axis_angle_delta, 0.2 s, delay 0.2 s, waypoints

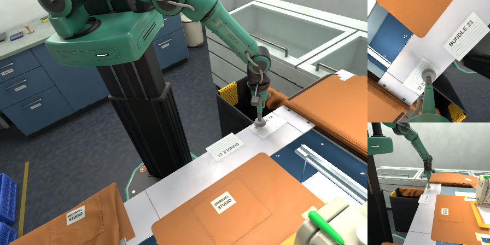R 2 536 31, 1 3 -100, 0 -100 -3, 40. Camera 668 553 725, -65 -32 -69, -25 95 -20

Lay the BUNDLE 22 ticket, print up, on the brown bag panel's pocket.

position: -0.3 0.3 -2.0; rotation: 0.83 0.20 0.53 0.1
